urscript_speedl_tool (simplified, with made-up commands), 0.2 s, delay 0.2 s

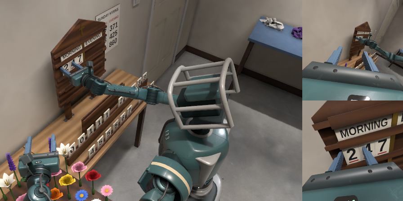R -300 808 1047, -79 0 62, 62 0 79, 58. L -267 734 545, -23 3 97, 97 0 23, 62. Base. Camera 1212, 9 68 73, 99 -13 0

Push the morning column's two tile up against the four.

right: speedl(in_tool([-0.007, 0.009, -0.034, 0.00, 0.00, 0.00]), a=5)
right: rq_move(121)
left: speedl(in_tool([0.000, 0.000, 0.000, 0.00, 0.00, 0.00]), a=5)
left: rq_move(111)
set_base([0.000, 0.000, 0.00])
